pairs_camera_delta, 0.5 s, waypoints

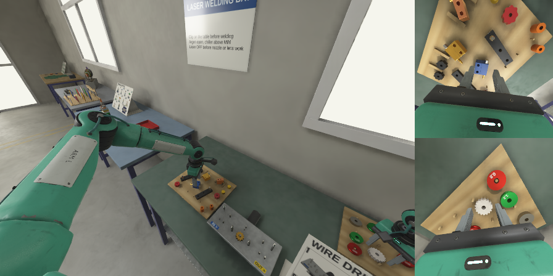R 632 416 544, 0 83 55, -30 -53 80, 53. L -56 227 796, 1 84 55, -29 52 -80, 44. Base. Camera 690, 0 -84 -55

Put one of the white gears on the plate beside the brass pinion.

R: position x=+0 y=+15 z=+9 rotation rx=+0.0 ry=+0.2 rz=-0.4 | L: position x=+0 y=+0 z=+0 | base forward=+0 left=+0 turn_left=+0.0
